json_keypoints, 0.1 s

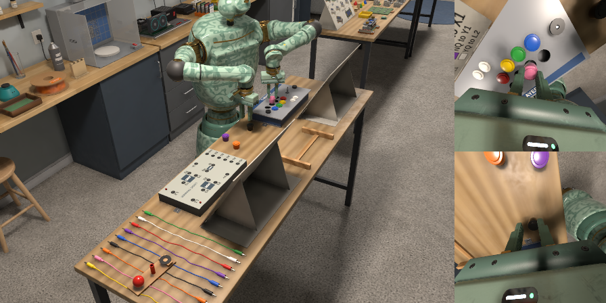R 501 -204 87, 0 0 -100, -96 -27 0, 30. L 443 4 104, -1 0 -100, -58 -82 1, 23. Base. Camera 1825 -1229 1035, -68 47 -56, 59 81 -5
{"right": {"points": [500.5, -204.9, 207.4, 524.7, -197.7, 87.4, 476.8, -211.3, 87.3]}, "left": {"points": [443.5, 4.9, 223.6, 430.1, -13.2, 103.7, 454.9, 22.1, 103.4]}, "base": [0.0, 0.0, 0.000]}

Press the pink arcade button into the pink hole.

{"left": {"points": [444.7, 3.6, 216.0, 438.0, -5.2, 96.1, 449.7, 11.5, 96.0]}, "base": [0.0, 0.1, 0.000]}
